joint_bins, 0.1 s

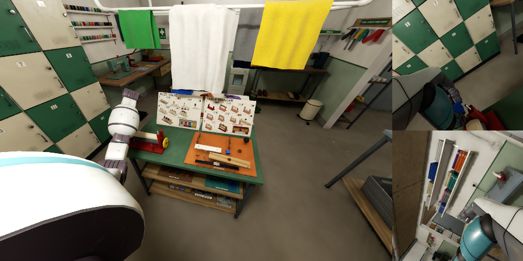R joints -29 20 50 136 52 -12 87, 396 -562 411, 91 39 15, 39 -92 3, 119, tips 21 -14 152, 30 130 154, 6 130 155. L joints 32 40 35 78 -16 -102 62, 447 924 197, 0 1 -100, 40 -91 -1, 24, tips 21 -35 153, 29 -79 154, 6 -80 154. Torso joints 540. Base. Head 37 39. Camera 133 52 750, 62 47 -63, 61 -79 0

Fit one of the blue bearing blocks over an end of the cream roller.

128 128 128 128 128 128 128 255 128 128 128 128 128 128 128 128 128 127 127 129 127 128 130 129 20 128 128 128 128 128 128 128 128 128 128 128 128 128 128 128
